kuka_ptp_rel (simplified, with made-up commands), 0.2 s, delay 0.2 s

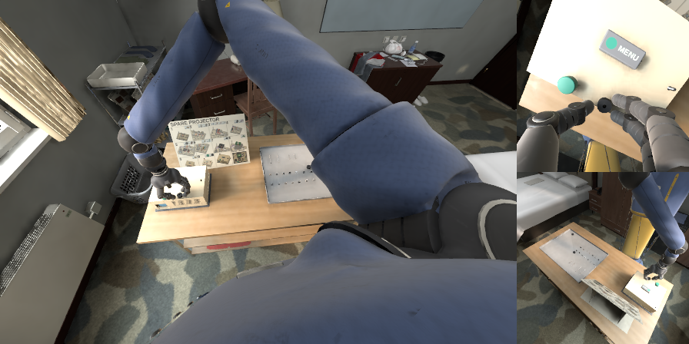R joints 104 -1 -130 100 -49 7 -87, 661 134 926, 0 0 -100, 11 -99 0, 28, tips 0 -26 176, 15 24 178, -15 24 178. Torso joints 838. Base. Head -26 53. Camera 125 -34 1646, 54 -26 -80, -43 -90 0

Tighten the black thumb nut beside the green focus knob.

PTP_REL {A1 2.35, A2 -2.09, A3 -3.41, A4 0.63, A5 4.51, A6 1.13, A7 -20.29}
GRIP(28.5)
